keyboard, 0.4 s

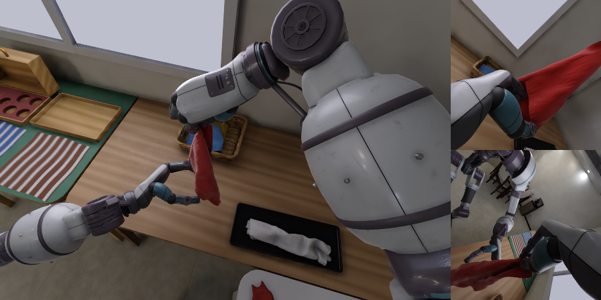R -37 335 299, -23 90 36, -94 -11 -32, 0, tips 19 47 154, 30 62 155, 6 61 155. L -46 597 291, 98 16 -7, -8 1 -100, 68, tips 21 -14 153, 30 -102 154, 5 -102 155. Base. Camera 777, 6 81 58, 100 -7 0

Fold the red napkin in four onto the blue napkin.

L> w1
